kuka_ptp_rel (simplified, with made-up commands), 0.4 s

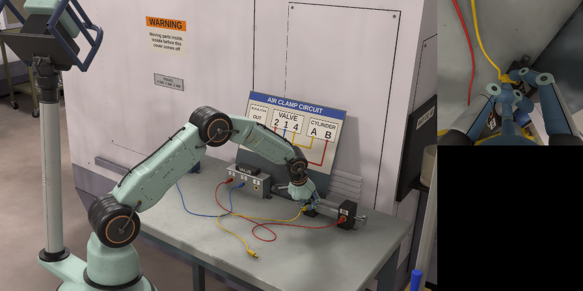R joints 23 43 77 24 32 -40, 645 -236 53, 43 0 -90, 90 0 43, 19, tips 0 28 101, 12 -1 140, -12 -1 140. Torso joints 278. Base. Camera -734 -939 958, 72 57 -40, 62 -78 -1

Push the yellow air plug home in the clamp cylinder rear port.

PTP_REL {A1 0.00, A2 0.04, A3 -0.05, A4 -0.01, A5 0.03, A6 0.01}
GRIP(35.9)
SET_index({index_x -0.4, index_y 3.9, index_z 4.8})
SET_middle({middle_x -0.6, middle_y 5.0, middle_z 4.5})
